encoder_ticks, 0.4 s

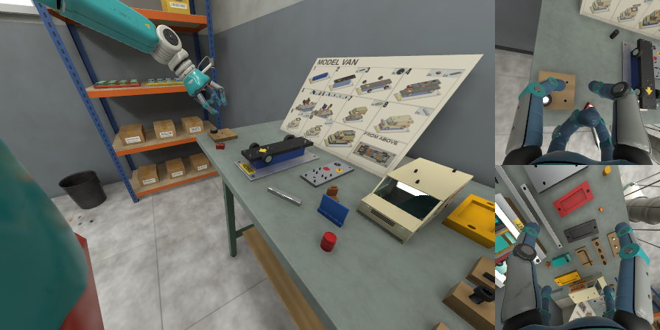R joints 77 76 -53 126 106 -98 -21, 353 -276 253, 0 0 -100, 0 100 0, 126, tips 0 -73 123, 72 0 123, 0 72 123, -72 0 123. L joints 59 91 -79 80 -44 42 -76, 512 524 118, 47 -36 -80, 41 -72 56, 0, tips 0 30 123, 32 0 124, 0 17 79, -30 0 123. Torso joints 487. Base. Head 42 32. Camera 143 60 252, 64 56 -53, 66 -75 0
2920,2916,1443,3482,3249,931,1804,126,0,-73,123,72,0,123,0,72,123,-72,0,123,2714,3080,1147,2961,1543,2526,1187,0,0,30,123,32,0,124,0,17,79,-30,0,123,487,0,0,2048,2521,2411

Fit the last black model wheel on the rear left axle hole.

2923,2917,1445,3481,3253,927,1804,126,0,-73,123,72,0,123,0,72,123,-72,0,123,2602,2949,1229,2642,1761,2700,1009,0,0,30,123,32,0,124,0,18,79,-30,0,123,484,0,0,2048,2520,2411
